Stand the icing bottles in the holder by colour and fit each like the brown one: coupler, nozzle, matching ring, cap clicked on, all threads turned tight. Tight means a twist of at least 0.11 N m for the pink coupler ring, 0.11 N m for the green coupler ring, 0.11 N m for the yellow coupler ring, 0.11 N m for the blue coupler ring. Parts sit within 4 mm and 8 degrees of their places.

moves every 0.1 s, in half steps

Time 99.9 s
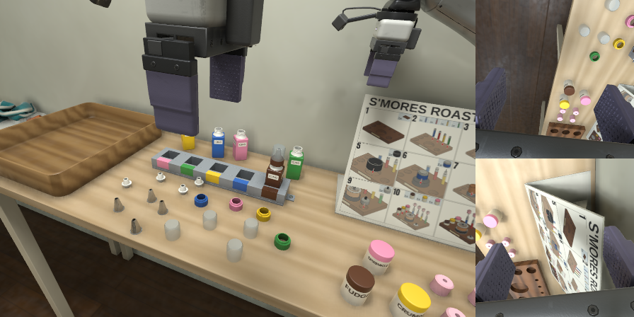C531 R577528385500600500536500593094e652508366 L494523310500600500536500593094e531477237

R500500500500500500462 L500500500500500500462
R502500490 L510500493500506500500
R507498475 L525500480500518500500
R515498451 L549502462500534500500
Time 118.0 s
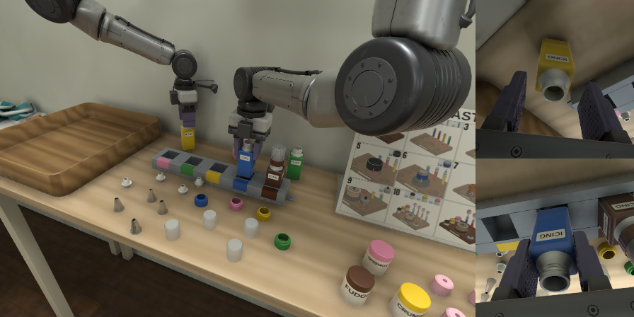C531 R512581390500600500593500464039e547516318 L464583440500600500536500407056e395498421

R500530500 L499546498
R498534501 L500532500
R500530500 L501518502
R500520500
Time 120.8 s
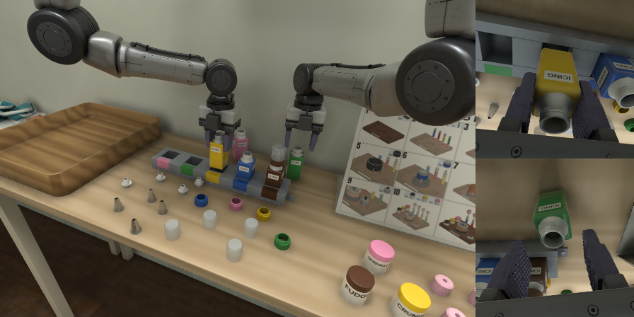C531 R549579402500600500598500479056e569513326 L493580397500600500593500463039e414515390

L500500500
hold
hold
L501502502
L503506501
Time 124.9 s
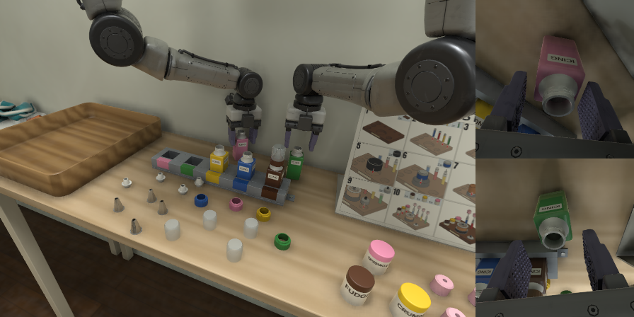C531 R548580402500600500598500480056e569513326 L510589424500600500596500528056e438516394

hold
hold
hold
L497500499500500500480
hold
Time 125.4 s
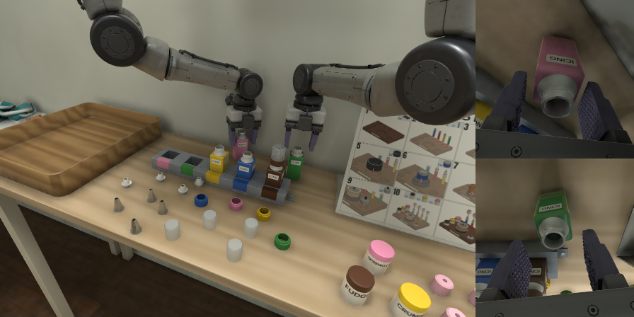C531 R548580402500600500598500480056e569513326 L510590424500600500596500528056e439516394

hold
hold
hold
hold
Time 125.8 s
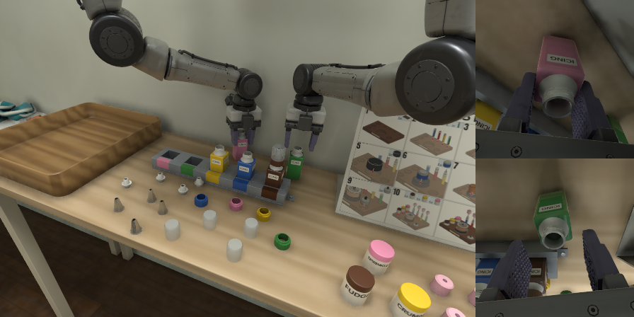C531 R548580402500600500598500480056e569513326 L510590424500600500596500528039e438516394

L496490499
L488476496500504500500
R500500500 L467466490500512500500
L437464482500522500500
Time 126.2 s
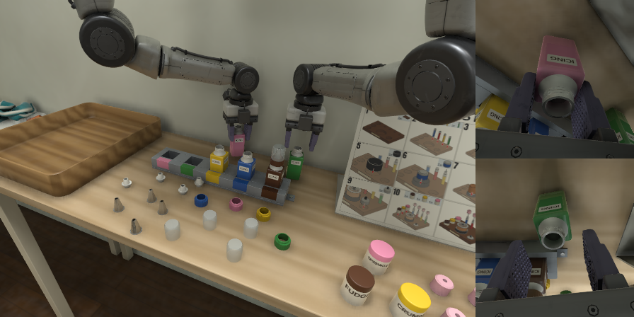C531 R549580402500600500598500480056e569513326 L505585423500600500597500523039e434516394

L409468475500530500500
L397472470500534500500
L394478469501536502500e384482502
L396480468501536502500e387474505
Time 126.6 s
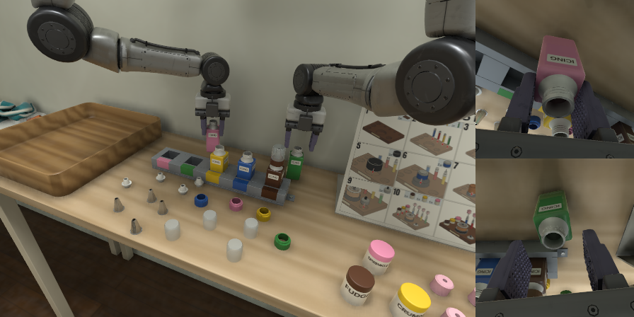C531 R549580402500600500598500480056e569513326 L484579416500600500600500499039e411514393

L392482470500536500500e389466505
L394482469498534501500e392458501
L397488470498534501500e399456503
L406494473500532500500e412456503
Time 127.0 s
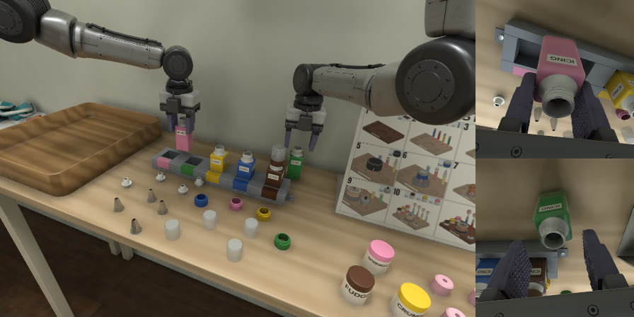C531 R549580402500600500598500480056e569513326 L463576410500600500597500475039e389506393

L427504479500526500500e435464501
L456514488500518500500
L481518494500510500500
hold
